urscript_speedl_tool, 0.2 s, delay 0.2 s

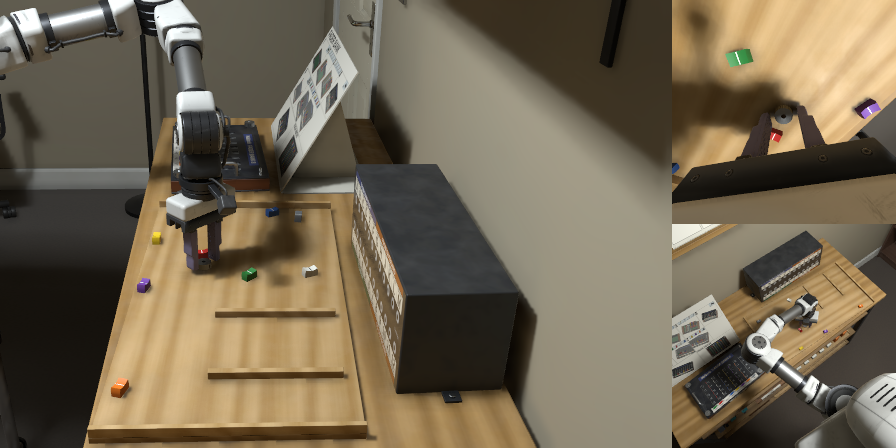R -196 632 1120, -1 100 0, -64 0 -77, 37. Base. Camera 1462, 2 45 89, 100 -5 0

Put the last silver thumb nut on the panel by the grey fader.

speedl(in_tool([0.001, 0.001, 0.003, 0.00, 0.00, 0.04]), a=5)
rq_move(255)
set_base([0.000, 0.000, 0.00])
